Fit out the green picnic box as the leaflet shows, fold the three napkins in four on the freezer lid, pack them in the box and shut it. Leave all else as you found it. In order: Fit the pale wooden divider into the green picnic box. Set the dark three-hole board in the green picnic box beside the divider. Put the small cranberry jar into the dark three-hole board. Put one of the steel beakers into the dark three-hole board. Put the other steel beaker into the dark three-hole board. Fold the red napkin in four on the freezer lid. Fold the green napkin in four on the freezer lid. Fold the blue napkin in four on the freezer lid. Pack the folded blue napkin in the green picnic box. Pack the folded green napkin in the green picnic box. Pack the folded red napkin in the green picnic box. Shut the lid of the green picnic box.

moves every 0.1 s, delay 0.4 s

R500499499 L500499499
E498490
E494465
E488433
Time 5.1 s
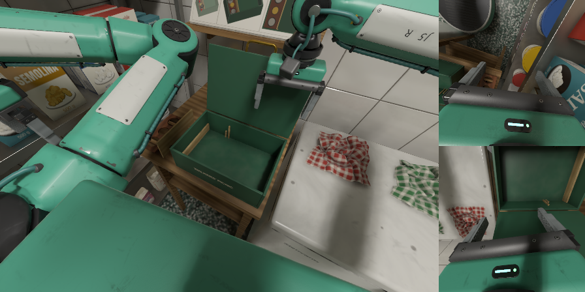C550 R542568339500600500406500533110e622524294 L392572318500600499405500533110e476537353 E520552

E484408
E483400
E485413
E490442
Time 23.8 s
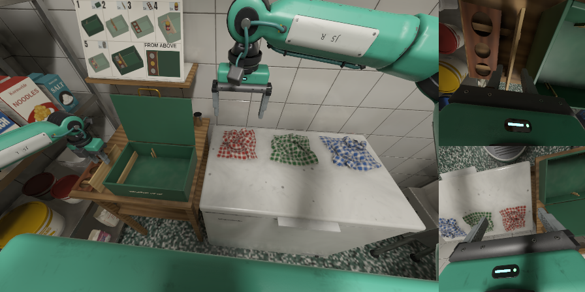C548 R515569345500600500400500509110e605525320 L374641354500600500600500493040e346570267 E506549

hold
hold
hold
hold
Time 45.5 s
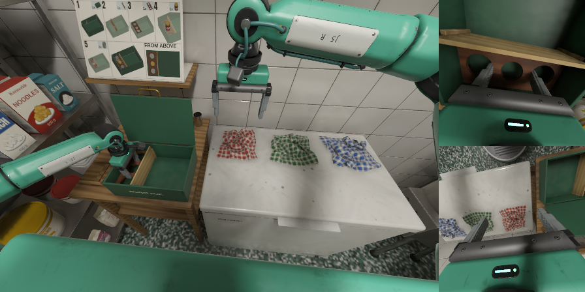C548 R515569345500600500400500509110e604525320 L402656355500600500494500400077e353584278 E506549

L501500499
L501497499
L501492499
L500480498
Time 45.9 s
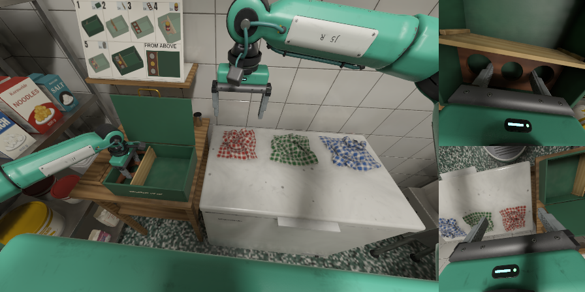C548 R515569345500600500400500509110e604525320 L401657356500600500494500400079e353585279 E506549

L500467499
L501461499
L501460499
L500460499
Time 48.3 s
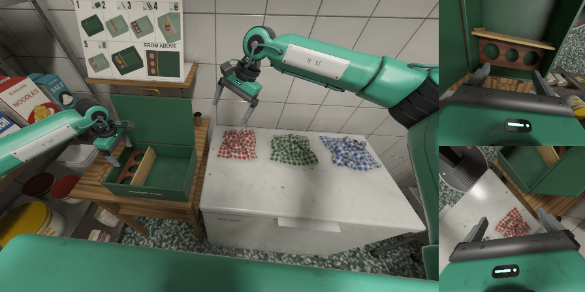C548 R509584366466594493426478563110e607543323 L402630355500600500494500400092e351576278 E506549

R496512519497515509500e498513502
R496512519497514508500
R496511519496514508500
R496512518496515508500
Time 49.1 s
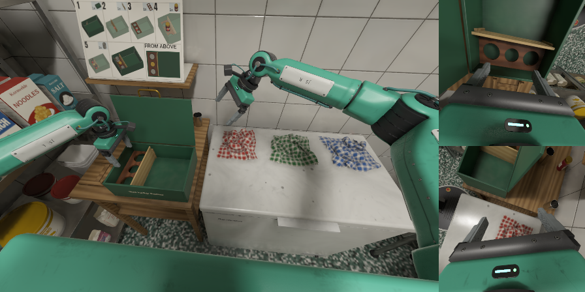C548 R504596384443582502468475591110e608556323 L402631355500600500494500400092e351576278 E506549

R497511520497514508500
R497512520497515509500
R497511520496515509500
R497511520496515508500
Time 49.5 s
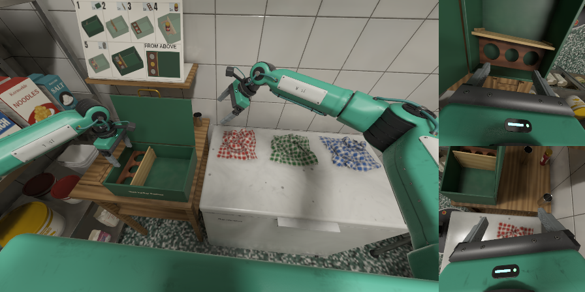C548 R502601393435575512493478597110e607562323 L402631355500600500494500400092e351576278 E506549

R497511519496515508500
R498511519496515508500
R498511520497515508500
R498512520497514508500
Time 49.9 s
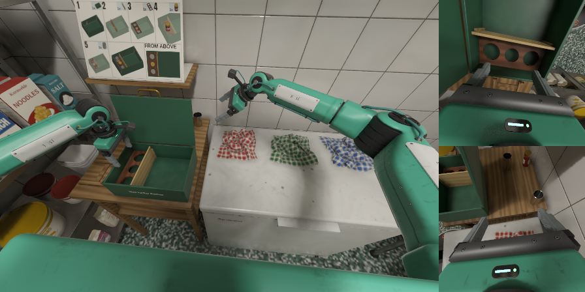C548 R501606402430568521514484598110e605568323 L402631355500600500494500400092e351576278 E506549

R499511518497513508500
R499506510498509505500
hold
hold
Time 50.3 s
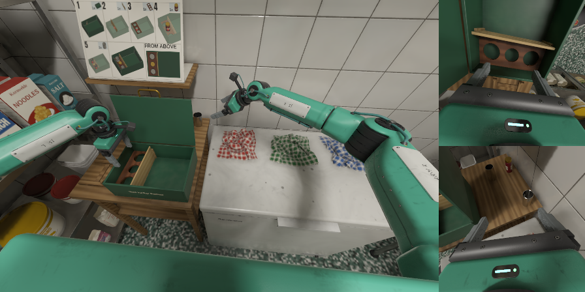C548 R499612411428561533537494593110e601573324 L402631355500600500494500400092e351576278 E506549

hold
hold
hold
R502498499
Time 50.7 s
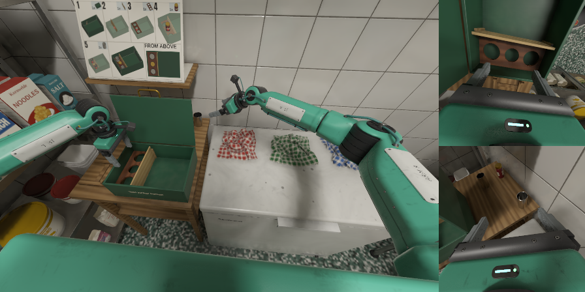C548 R498615417429557541549500587110e599576324 L402631355500600500494500400092e351576278 E506549

R502497498
hold
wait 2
L497497500501496497495
L493496501501491494500
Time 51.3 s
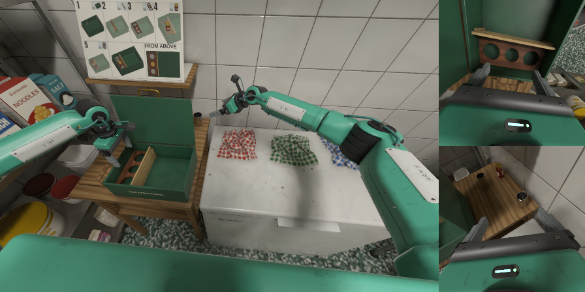C548 R499615417429557541549500587110e599575324 L402631355500600500494500400092e351576278 E506549

L491496501500489493495
L491496501500489493500
L492496502501489493495
L492496502501489493500
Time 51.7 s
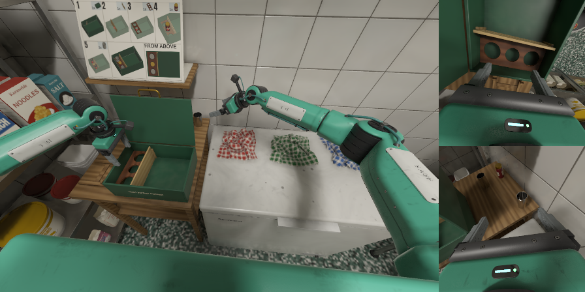C548 R498615417429557541549500587110e599575324 L400630356503600500498501400087e350576277 E506549

L492496502501489494500
L491496502501489494500
L491498503502488494500
L492499505504487494500
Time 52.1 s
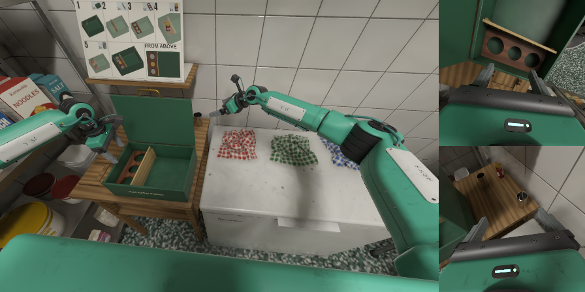C548 R499615417429557541549500587110e599575324 L396629357514599503515501401077e348573272 E506549

L492499506505487494497
L491500505505487495500
L491500505505487495500
L491499505505487495500
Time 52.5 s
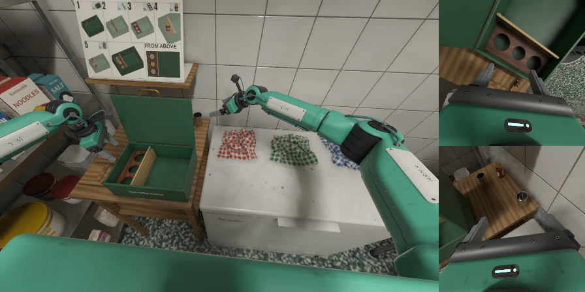C548 R499615417429557541549500587110e599575324 L392628359522597509533501406077e346569268 E506549

L491499506505486495500
L491500506505486495500
L491500505505487494500
L490499505505487494500
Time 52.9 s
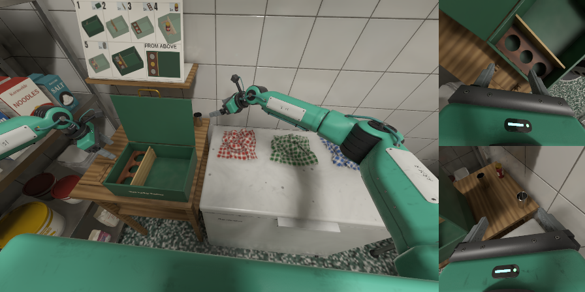C548 R499615417429557541549500587110e599575324 L387629362527594521552505414074e344564263 E506549

L490499506505486495500
L490499506505486495500
L490499506505487495500
L490499505505487495500
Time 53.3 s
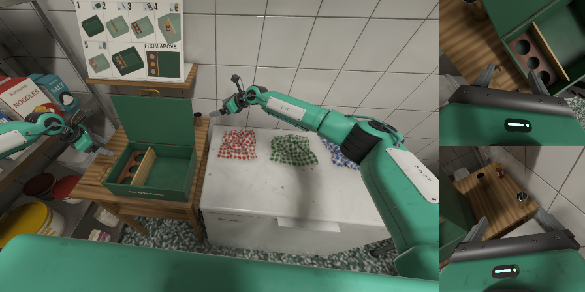C548 R499615417429557541549500587110e599575324 L383629364529590533567506426074e343560259 E506549

L490499505505487495500
L490499505505486495500
L489500505505486494500
L490499505504488495500
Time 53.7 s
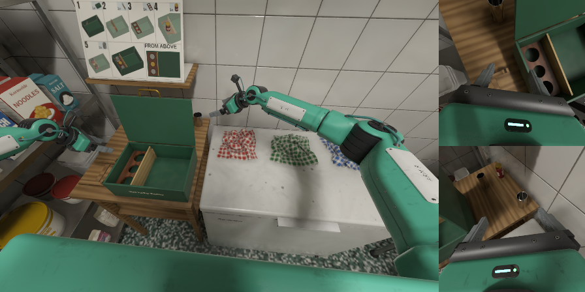C548 R499615417429557541549500587110e599575324 L378629368527584547583505444074e343555256 E506549

L494498503503493497500
hold
hold
hold
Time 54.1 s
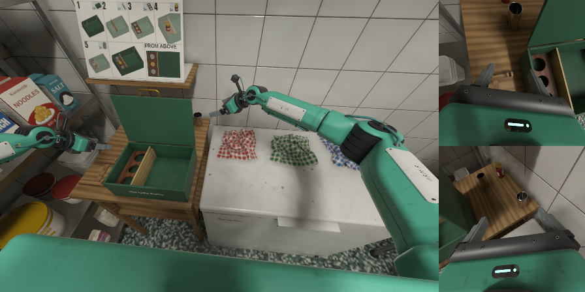C548 R499615417429557541549500587110e599575324 L373629370523578558593501462074e343552254 E506549

L501499498500499501500 B500500499
L499499496 B500501498
L497499493500499500500 B501502495
L496499489 B502503493
L495499487500498500500 B502503490
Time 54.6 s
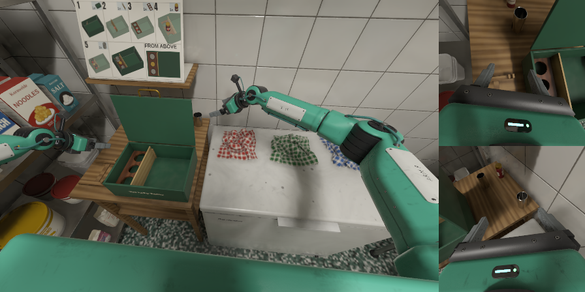C548 R499615417429557541549500587110e599575324 L372629371522576561594500466074e343552253 E506549

L493498485500497500500e500491492 B503504488
Re498497502 L492498483500497500500 B503505486
L490499480500497500500 B504506485
L489500477500497500500 B504507483
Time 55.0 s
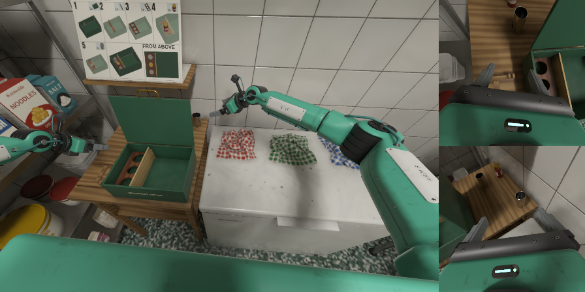C548 R499615417429557541549500587110e600575324 L370629369521576561595500468074e342549253 E506549

L489499476500496500500 B504508481
L489499475500496500500 B504508479
L489499473500496500500 B505508479
L489498472499495500500 B505508478
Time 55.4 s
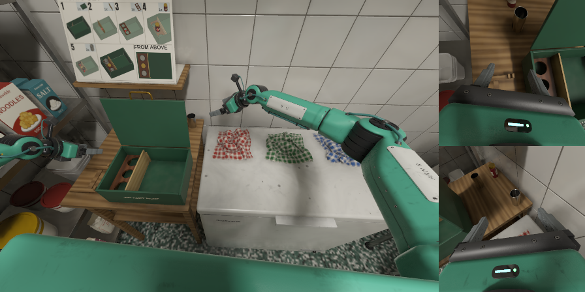C548 R499614417429557541549500587110e600574325 L366629361518576562596500472074e343541247 E506549

L490499471499495500500 B506508477
L490499471500496500500 B506509477
L490499471500496500500 B505509477
L490499471500496500500 B505509478
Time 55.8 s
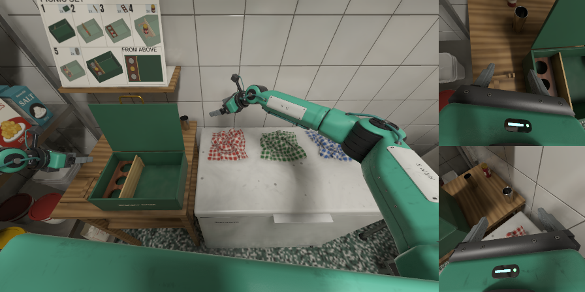C548 R499614417429557541549500587110e600574325 L361629351514576563598500478074e345531242 E506549

L491498470500496500500 B505508478
L492498472500496500500 B505508479
L493499474500496500500 B504507480
L494499476500496500500 B504507481
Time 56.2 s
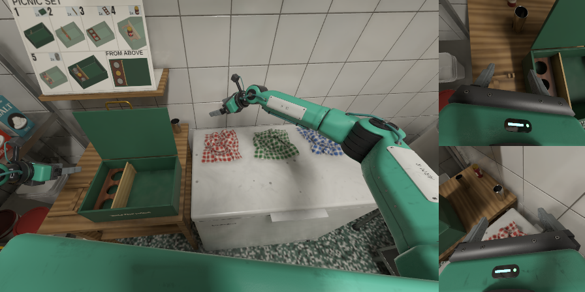C548 R499614417429557541549500587110e599574324 L356629338510577563599500485074e347523235 E506549

L495499477500497500500 B504507483
L495498480500497501500 B504506485
L496499482500497500500 B503505486
L498499485500498500500 B502504488
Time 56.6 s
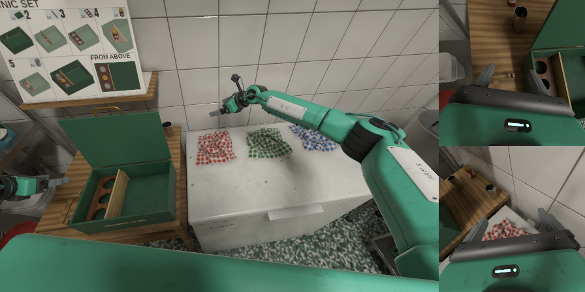C548 R499614417429557541549500587110e600574325 L352629326506577564600500491074e350520226 E506549

L498498487500499500500 B502504491
L498498489500499500500 B502503493
L499499494500499500500 B501502496
L500499497 B500500498
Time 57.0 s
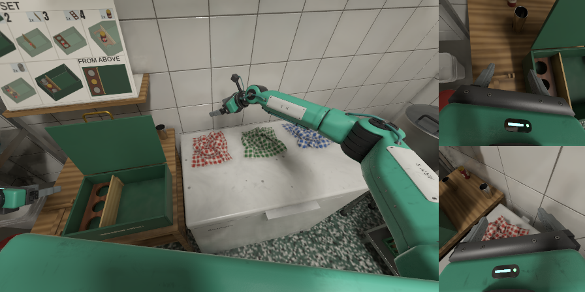C548 R499614417429557541549500587110e600574325 L350629317502577564600500496074e352517220 E506549

hold
hold
hold
hold
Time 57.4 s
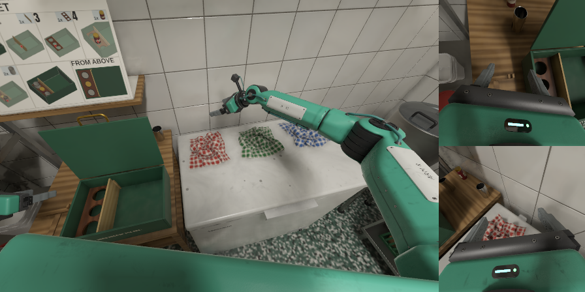C548 R499614417429557541549500587110e600574325 L349629313501577564600500498074e353518215 E506549

hold
R501500499 L501498499
R502503498e498506500 Le501504498
R501507498e498510500 Le502508494
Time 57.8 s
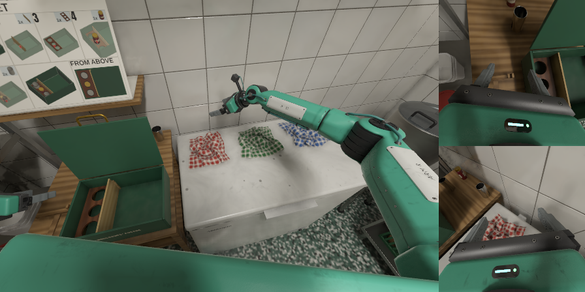C548 R499614417429557541549500587110e599574325 L349628312501577564600500498074e353518215 E506549

R501511499e498513501 Le504510491
R501513499e498515501 L500498499e505512490
R501515499e498517501 Le505515488
R501516499e498518500 Le505516488
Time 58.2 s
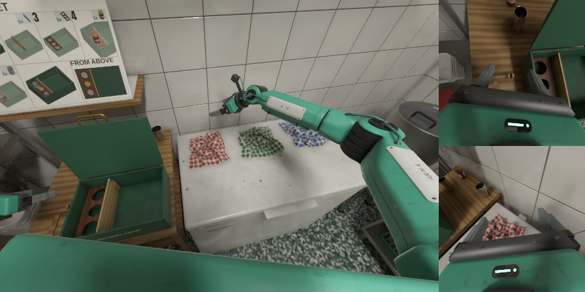C548 R499615417429557541549500587110e600575325 L349628312501577564600500498074e353518214 E506549

R501517498e498520500 Le505516489
R501518498e498520500 Le506516490
R501518499e498520501 Le506517490
R501517499e498520501 Le506518490
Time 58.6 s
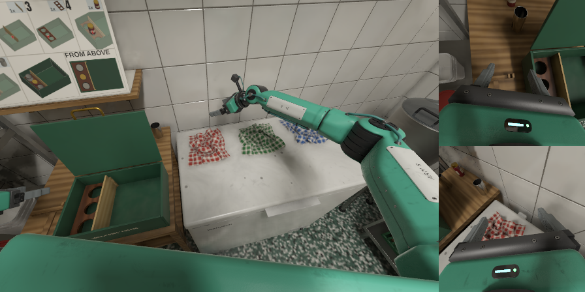C548 R499614417429557541549500587110e599575325 L349622312501577564600500499074e356518209 E506549

R501515499e498518501 Le505516492
R501513499e498515501 L500499499e503513494
R501510499e498512500 Le502511497
R500507498e498508501 L501500499
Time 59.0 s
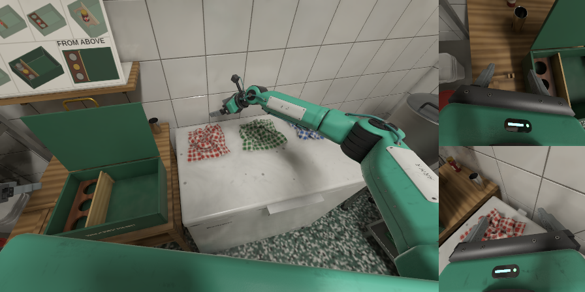C548 R499615417429557541549500587110e599574325 L349613312501577564600500499074e359515204 E506549

R500503498e498505501
R501500499
hold
hold
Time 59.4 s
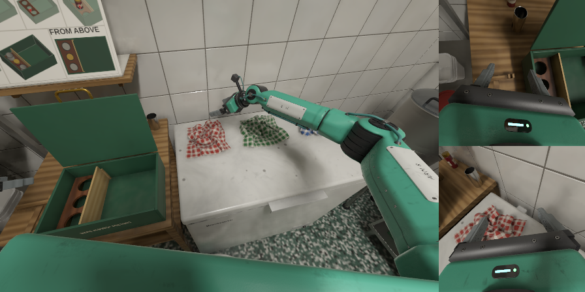C548 R499614417429557541549500587110e599574325 L349606313501577564600500499074e361514200 E506549

hold
Le498504500
Le497512495
L500498499e496519491
